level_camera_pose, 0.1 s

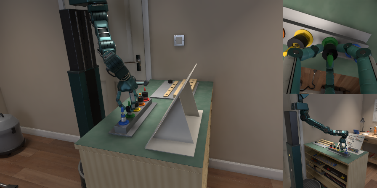R -83 380 896, 0 100 0, -57 0 -82, 35, tips 0 -25 153, 22 13 152, -22 13 152. Base. Camera 1332, -2 33 94, 100 7 0
R479595474500600500443500418035t500500500i500500500m500500500 B500500500

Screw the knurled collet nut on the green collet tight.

R479595474501600500443500418017t500506499i493496498m507496498
